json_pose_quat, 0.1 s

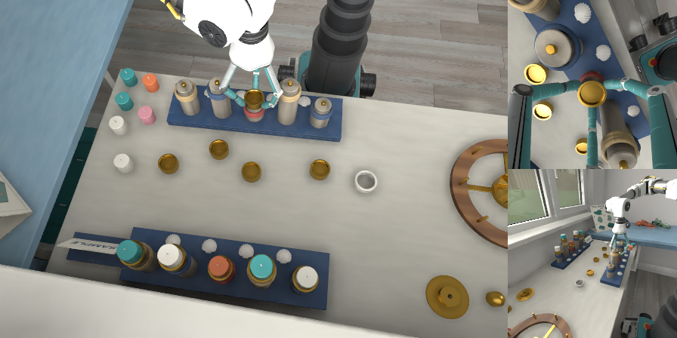R 358 -210 90, 0 0 -100, -51 86 0, 40, tips 0 -27 199, 23 13 199, -23 14 199. Base. Camera 812 -128 779, -38 -8 -92, -14 99 -3
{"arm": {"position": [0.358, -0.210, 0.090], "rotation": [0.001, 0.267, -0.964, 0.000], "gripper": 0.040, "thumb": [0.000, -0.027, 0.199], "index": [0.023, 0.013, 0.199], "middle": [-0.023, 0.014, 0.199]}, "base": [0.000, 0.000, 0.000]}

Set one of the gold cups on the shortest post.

{"arm": {"position": [0.358, -0.211, 0.087], "gripper": 0.026, "thumb": [0.000, -0.016, 0.196], "index": [0.009, 0.005, 0.194], "middle": [-0.008, 0.004, 0.194]}}
